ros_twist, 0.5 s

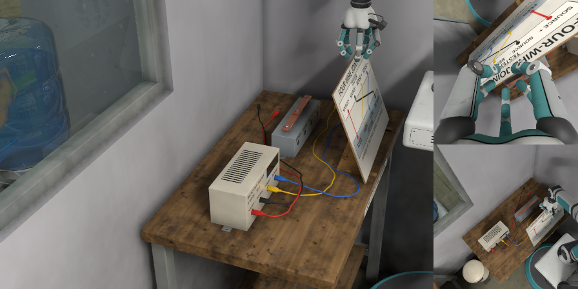R 375 -144 325, 1 1 -100, 100 -1 1, 42, tips 0 -29 147, 28 -9 147, 17 24 147, -17 23 147, -28 -9 147. Base. Camera -12 1611 1069, 38 -77 -51, -91 -42 -5

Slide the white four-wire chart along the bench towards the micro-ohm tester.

twist: {linear: {x: 0.007, y: 0.004, z: -0.018}, angular: {x: -0.01, y: 0.01, z: 0.03}}
gripper: {position: 0.049}
thumb: {thumb_x: 0.000, thumb_y: -0.009, thumb_z: 0.000}
index: {index_x: 0.007, index_y: -0.001, index_z: 0.000}
middle: {middle_x: 0.005, middle_y: 0.007, middle_z: 0.000}
ring: {ring_x: -0.006, ring_y: 0.007, ring_z: 0.000}
little: {little_x: -0.009, little_y: -0.002, little_z: -0.001}
cmd_vel: {linear: {x: 0.000, y: 0.000}, angular: {z: 0.000}}
